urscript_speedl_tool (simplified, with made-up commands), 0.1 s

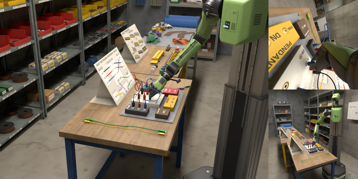R 116 809 1774, -57 81 16, -35 -5 -94, 0, tips 13 36 124, 16 57 126, 7 45 63, -10 43 56. Base. Camera 1676, 0 40 92, 100 -1 0

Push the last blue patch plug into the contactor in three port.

speedl(in_tool([0.010, 0.003, -0.016, 0.00, -0.04, 0.03]), a=5)
rq_move(255)
set_thumb([0.000, 0.000, 0.000])
set_index([0.000, 0.000, 0.000])
set_middle([0.000, 0.000, 0.000])
set_ring([0.000, 0.000, 0.000])
set_base([0.000, 0.000, 0.00])
